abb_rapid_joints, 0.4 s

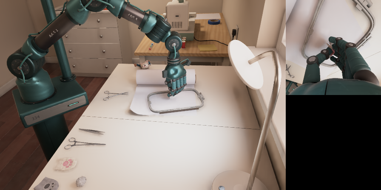R joints -55 50 80 2 48 46, 416 550 55, 3 0 -100, 99 12 3, 0, tips 0 -12 144, 35 -4 145, 12 3 148, -12 4 147, -35 -4 145. Camera 1150 -55 634, -73 43 -53, 54 84 -7
MoveAbsJ [-55.1,50.4,80.3,2.4,48.2,46.2], vmax, fine, tool0;
g_MoveTo 0.0;
Set_thumb [0.0,-11.6,143.7];
Set_index [34.5,-3.8,145.0];
Set_middle [11.5,2.8,147.7];
Set_ring [-11.5,4.0,147.0];
Set_little [-34.5,-4.1,144.8];

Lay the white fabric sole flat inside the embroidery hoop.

MoveAbsJ [-55.2,51.0,80.7,2.4,47.0,45.9], vmax, fine, tool0;
Set_thumb [0.0,-2.5,139.5];
Set_middle [11.5,-4.6,144.4];
Set_ring [-11.5,-0.1,145.2];
Set_little [-34.5,-4.3,144.8];
